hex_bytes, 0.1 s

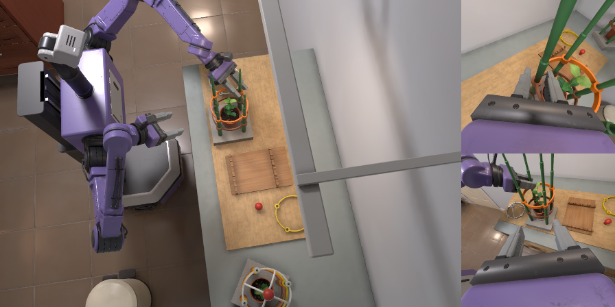R -209 1168 468, 67 59 46, 57 0 -82, 60. L 9 1267 636, 65 55 -52, -62 0 -78, 30. Base. Camera 1477, -2 95 30, 100 2 0

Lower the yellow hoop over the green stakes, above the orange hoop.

7C18F08917BB800832A6C82B7FF7AD800800800ADF800800800
